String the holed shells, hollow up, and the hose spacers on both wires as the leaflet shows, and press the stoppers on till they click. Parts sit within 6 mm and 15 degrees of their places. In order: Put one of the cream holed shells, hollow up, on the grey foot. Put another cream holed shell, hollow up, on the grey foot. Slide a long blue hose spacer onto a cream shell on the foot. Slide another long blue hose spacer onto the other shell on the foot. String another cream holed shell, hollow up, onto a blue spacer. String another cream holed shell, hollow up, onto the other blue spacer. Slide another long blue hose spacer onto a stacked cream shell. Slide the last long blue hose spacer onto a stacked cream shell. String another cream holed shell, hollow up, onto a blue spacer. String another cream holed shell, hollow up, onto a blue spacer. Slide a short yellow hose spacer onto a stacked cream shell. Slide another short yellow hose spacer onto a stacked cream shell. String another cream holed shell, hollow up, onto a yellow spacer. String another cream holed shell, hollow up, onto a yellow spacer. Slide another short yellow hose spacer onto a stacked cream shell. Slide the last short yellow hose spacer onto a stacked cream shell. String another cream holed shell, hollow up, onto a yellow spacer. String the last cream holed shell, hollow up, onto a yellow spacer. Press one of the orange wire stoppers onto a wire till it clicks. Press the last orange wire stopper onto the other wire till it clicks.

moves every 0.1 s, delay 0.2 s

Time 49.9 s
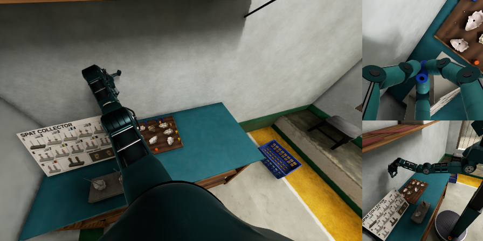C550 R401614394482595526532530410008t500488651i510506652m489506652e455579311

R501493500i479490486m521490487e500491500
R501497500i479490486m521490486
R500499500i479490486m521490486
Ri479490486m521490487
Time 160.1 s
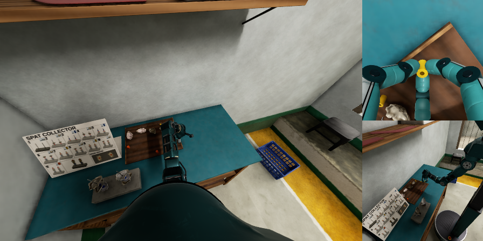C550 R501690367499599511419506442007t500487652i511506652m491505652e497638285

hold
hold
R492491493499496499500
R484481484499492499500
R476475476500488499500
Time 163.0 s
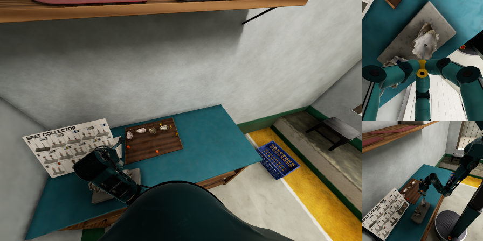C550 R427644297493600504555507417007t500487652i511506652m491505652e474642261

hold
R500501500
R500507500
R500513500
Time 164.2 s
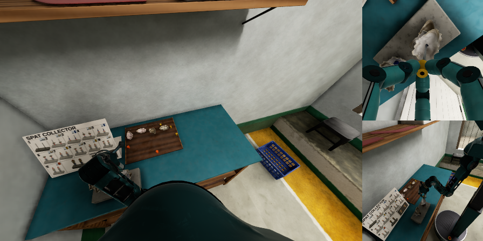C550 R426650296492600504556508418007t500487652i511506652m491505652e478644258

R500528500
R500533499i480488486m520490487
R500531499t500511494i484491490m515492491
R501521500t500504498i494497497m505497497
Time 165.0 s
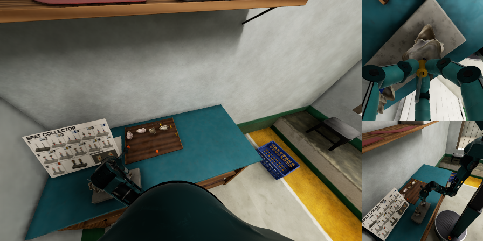C550 R426665296492600503556508418010t500486653i512507653m490506653e487647253

Rt500495499i504502499m494503499
Ri504502500m495503500
Rt500498500
hold
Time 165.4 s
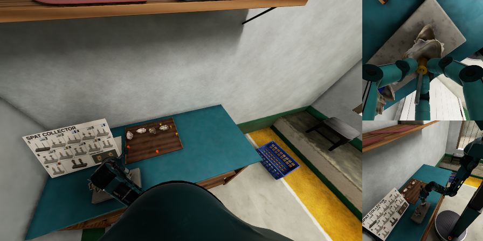C550 R426666296492600503556507418016t500483652i514508652m487507652e487648253

hold
R500486500
R500470500
R500458501
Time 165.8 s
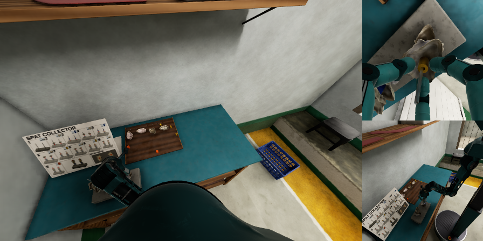C550 R426666296492600503556507418022t500480652i516509653m484509653e487648253

R502456504500502500500
R512468516500508500500
R524485529500514500500
R531502536500518500500
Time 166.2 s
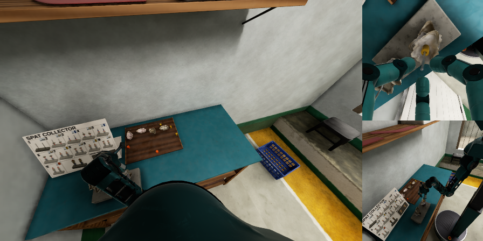C550 R426650297491600504555508417022t500481652i517510653m484509653e478644258

R533513538500519501500t500499500m499501500
R533519539501519501500i501501500
R533521539501519500500
R532522538502518500500
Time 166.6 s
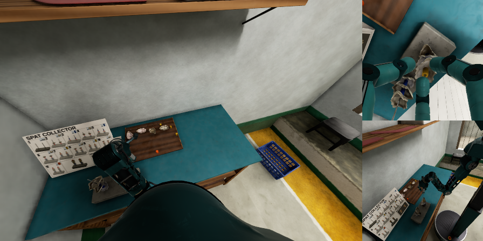C550 R438649311492599505534508406022t500480652i517510653m483510653e480644263

R532524538502518500500t500499500m499501500
R532524539502517501500
R532524539502517501500
R532524538502517500500
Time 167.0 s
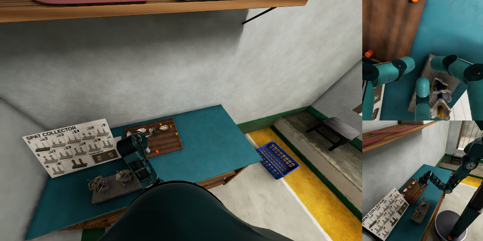C550 R450657326493599508510509401024t500480652i518510653m483510653e488645265

R532524538502516500500
R531524539502515500500
R531524539502514500500
R532524539502514500500
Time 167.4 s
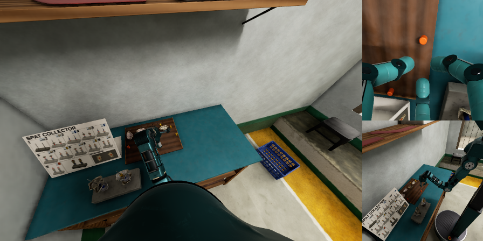C550 R466669344494599512482510402025t500479652i518510653m482511653e492645268

R532523539502514500500
R531522538502513500500
R530521537502512501500
R527518534502510500500
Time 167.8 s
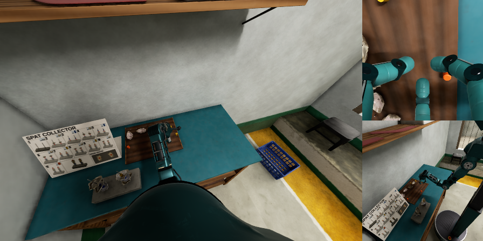C550 R480679361497599514462511408025t500479652i518510653m482511653e494642277

R523515530502509500500
R519511524502507500500
R515508519502505500500
R508504511501503500500
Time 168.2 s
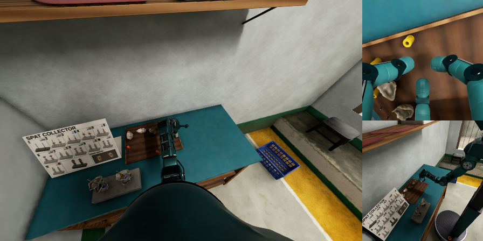C550 R492687376498599516447512416025t500479652i518510653m482511653e496637287

hold
hold
hold
hold
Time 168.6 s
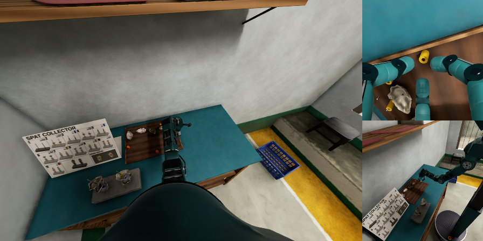C550 R496689381499599517443513419025t500479652i518510653m482511653e497634292

R499509502502500500500
R499518504504500500500
R499522502
R499519501t500503500i497498500m503498500
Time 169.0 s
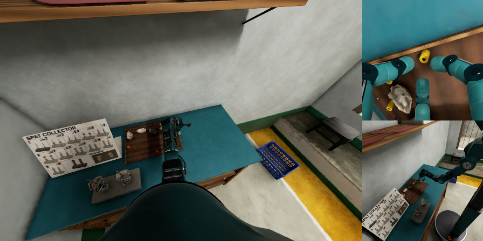C550 R496690382499598518443514419025t500479652i518510653m482511653e497634292

R499513500t500505500i495497500m505497500
R500507500t500505500
Rt500505500i495497500m505497500
Rt500505500i495497500m505497500
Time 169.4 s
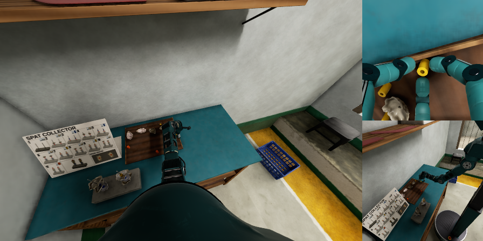C550 R495698382499598520443516419020t500481652i515509653m484509653e497634292

R500496500t500505500i495497500m505497500
R500493500t500503499i496497498m504498498
R500487500t500508495i488493492m512493492
R500482500t500514492i481489487m519489487
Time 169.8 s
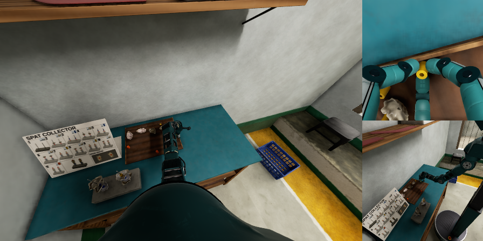C550 R496699382499598520443516419011t500486653i512507654m488507654e497634292

R500477500t500515491i479488485m521488485
R500477500i480489486m520488486
R500485500
hold
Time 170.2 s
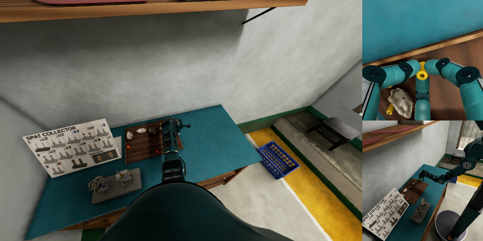C550 R495691382499598521443516419008t500488652i510506652m489506652e497634291

Rt500513493
hold
R499499499
R492493492500498500500
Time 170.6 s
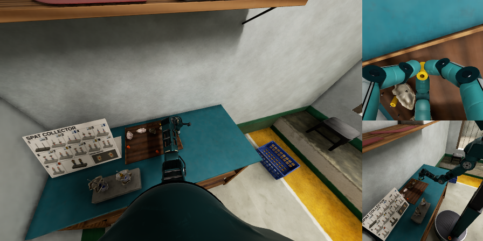C550 R495687382499598520443516419007t500488651i510506652m489506652e497634291

R483486484499496500500
R475480477499494500500
R470478472498493500500
R467478469498492500500
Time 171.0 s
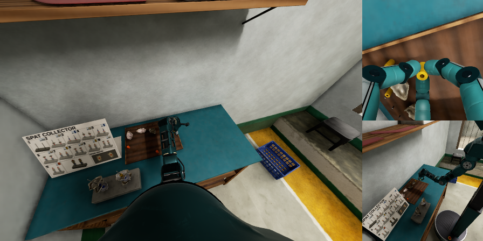C550 R491683378498598520446516417007t500488651i510506652m489506652e496636288

R465478467498492500500
R464479466497491500500
R464480466497490501500
R464481467498490501500
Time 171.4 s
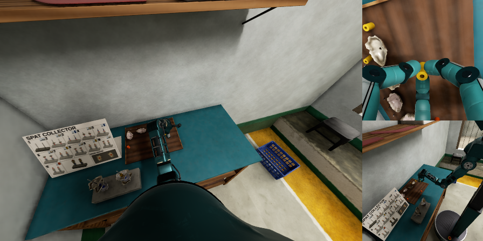C550 R476674364496598518457514411007t500488651i510506652m489506652e492640280

R464481467498489500500i481490487
R463481466497489500500
R463482466497489500500
R463483466497488500500i481490488m521488486
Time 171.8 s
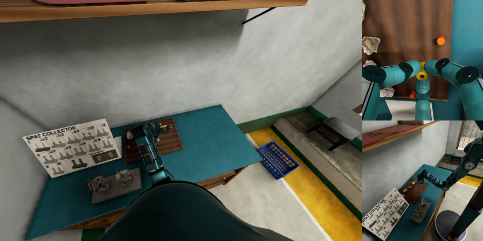C550 R461665349493599514471512405007t500488651i509505652m489507652e488642274

R463483466498487499500i481490488
R462484466498487499500i481491488
R462484466497487500500i481491488
R462485466497487500500i481491488
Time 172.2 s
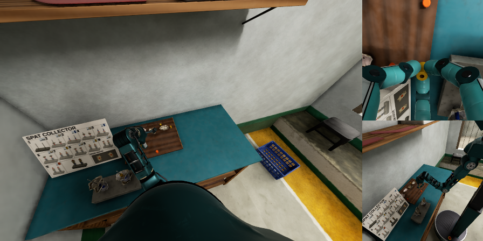C550 R445658334492599510489509401007t500488651i509505652m489507652e482642271

R462486465498487500500i481491488
R462486465498487499500i481491488
R463487465498487499500i481491488
R462489465498487499500i481491488
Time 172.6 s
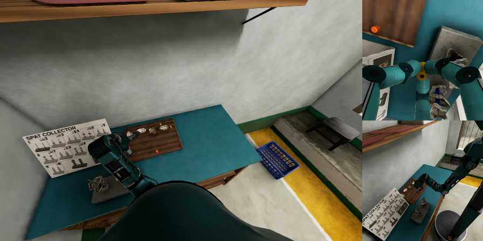C550 R428651319491599506508507401007t500488651i509505652m489507652e474640268

R462490465498487500500i481491488
R462490465498487500500i481491488
R464492466498488499500i481491488
R467494470498489499500i481491488
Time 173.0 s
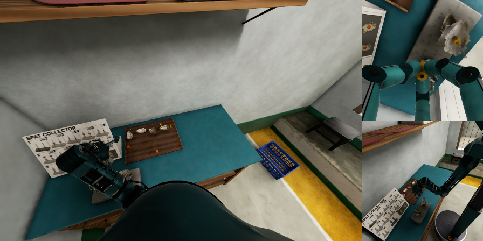C550 R412647303492600502528504404007t500488651i509505652m489507652e465637264

R472496474499491500500i481491488m521488485
R477498479499493500500i481491488
R483499484499495500500i481492488
R490499491500497500500i481492488
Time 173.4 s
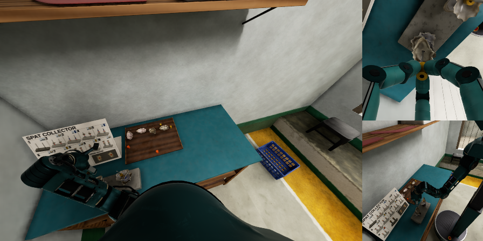C550 R399644290494600499542502409007t500488651i509505652m489507652e456633260

Ri481492488
Rt499513493i481492488
Rt499513493i481492488
Rt499513493i481492488
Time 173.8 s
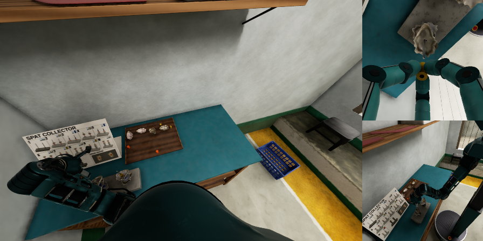C550 R395644287494600499545502411007t500488651i509505652m489507652e453631258

Rt499513493i481492488
R500504500t499513493i481492488
R500511499t499513493i481492488
R501514499t499513493i480492488
R501511500t499513493i480492488
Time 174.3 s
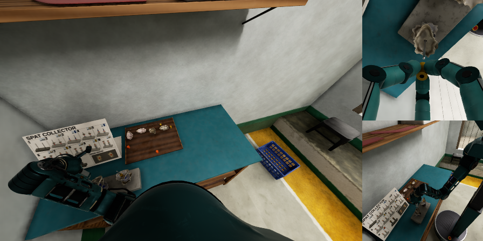C550 R395645287494600499545502411007t500488651i509505652m489507652e454631258

R500507500t499513493i480492488
R500506500t499513493i480492488
R500505500t499513493i480493488
Rt499513493i480493488
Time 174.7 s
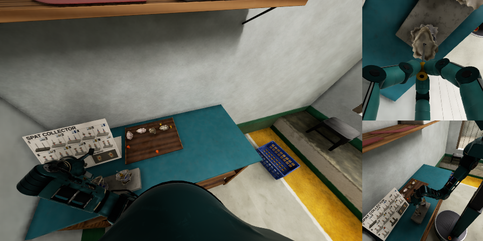C550 R395649287494600499545502411007t500488651i509505652m489507652e456633257

Rt499513493i480493488
Rt499513493i480493488
Rt499513493i480493488
R500507500t499513493i480493488m522487485
R500521500t499513493i480493488
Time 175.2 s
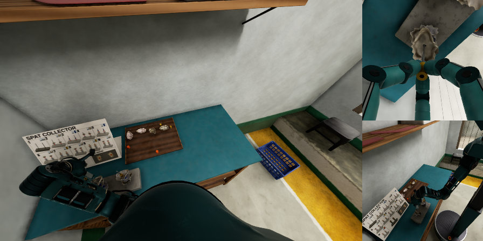C550 R395651287494600499545502411007t500488651i509505652m489507652e457634257

R501531500t499513493i480493488
R501534500t499513493i480493488
R500527500t500506497i490496495m511493494
R500515500t500500501i499500500m501500500
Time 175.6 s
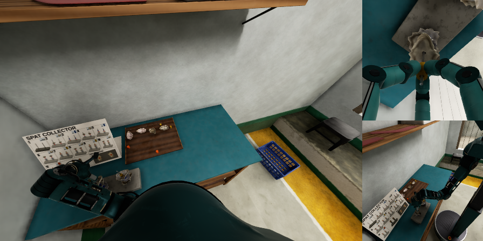C550 R395660287494600499545501411007t500488651i509505652m489507652e460636256

R500506500t500499500i501500500m499500500
Rt500499499i501501499m499501499
Rt500498499i502501499m499501499
Rt500498500i502501500m498501500
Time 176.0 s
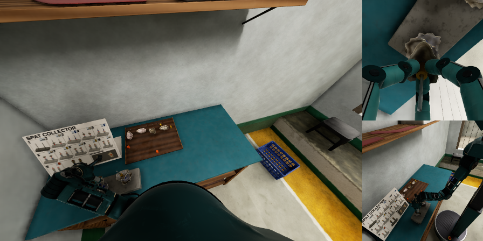C550 R395667287494600499545502411011t500486652i511506653m487508653e463638255

Rt500497500i503502500m497502500
Ri503502500
Ri503502500
hold
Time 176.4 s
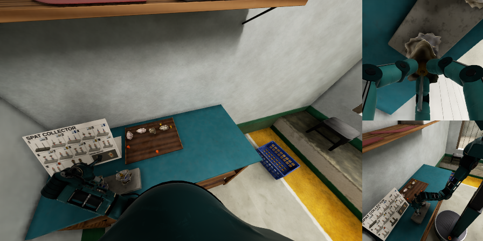C550 R395666287494600499545502411016t500484651i513507652m484509652e463638255

Ri503502501
hold
hold
Rt500499501
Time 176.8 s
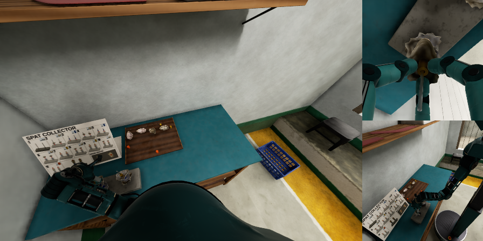C550 R395666287494600499545502411019t500483651i515508651m483510652e463638255

hold
R500495500
R500483500i503502502
R500470500t500499500i501501501
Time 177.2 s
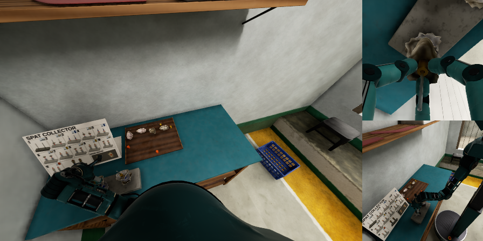C550 R395666287494600499545502411019t500483652i515509652m483510652e463638255

R500459500t500499500
R503455504499502500500t500498500
R511459516499506500500m499500500
R519468528500510500500t500496500i502501499m497502500
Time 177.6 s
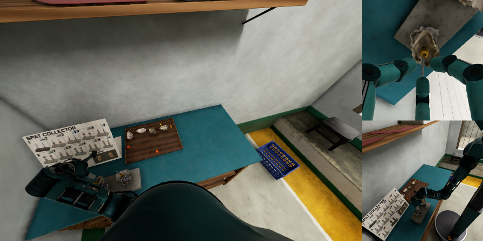C550 R395652287494600499545502411022t500482652i517510653m483510652e459635256

R526478537500514499500
R529487541500516499500t500496500i504502500m497502500
R530491543500516500500t500496500i504503500m496502500
R530494543501516500500t500496500i504502500m496502500
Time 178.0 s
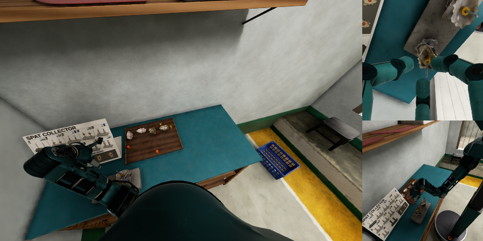C550 R404640300494600500529501404027t500478652i519511652m481511652e455631264

R530495543501516499500t500494500i505503500m495503500
R530496543500516499500t500496500
R530497544500516499500t500494500i506504500m494503500
R530498544501516499500i504502500m496502500
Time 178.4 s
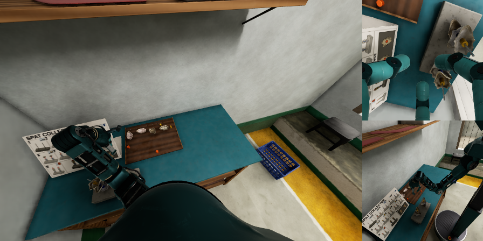C550 R417637319494600501506502400039t500472652i524514652m476514652e458629274

R530498543501516500500t500494500i506503500m494503500
R530498543501515500500i503502500m497502500
R530499543501515500500t500496500i504502500m496502500
R530499544501515500500
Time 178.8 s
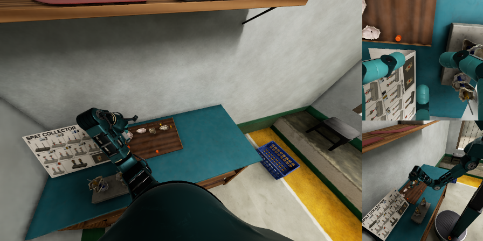C550 R430636338495600503482502402052t500465652i530517652m470517653e462626284

R530499543501514499500
R530499544501513499500
R530500543501513500500
R530500543501513500500
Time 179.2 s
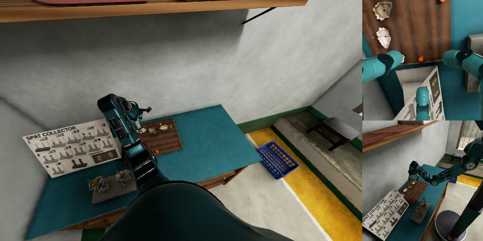C550 R443636357496600504461502408058t500463652i532519652m467519653e467621295

R530500543501513500500
R530500543501512500500
R529500542501511500500
R527500540501510500500
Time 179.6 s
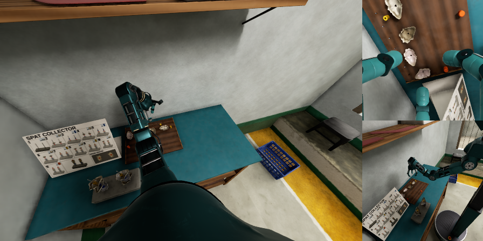C550 R456636376497600505444502417059t500462652i532519652m467519653e472613305

R524500535501509500500
R520500530501507500500
R516500524501506500500
R511499517501504499500
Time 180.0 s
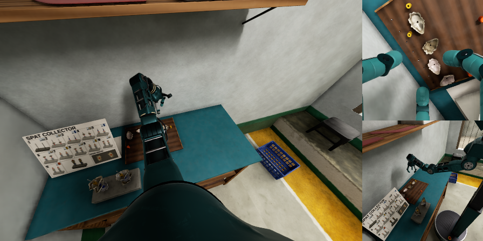C550 R467636392498600505433502426059t500462652i533519652m467519653e477600315

R505499508
R501500502501500500500
hold
hold
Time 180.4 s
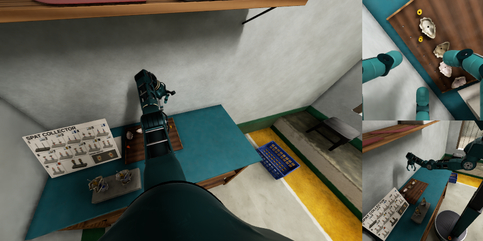C550 R471636398499600506429503429059t500462652i533519652m467519653e479590320

hold
R500504500e499504500
R500509500e500509500
R499515500e500515500
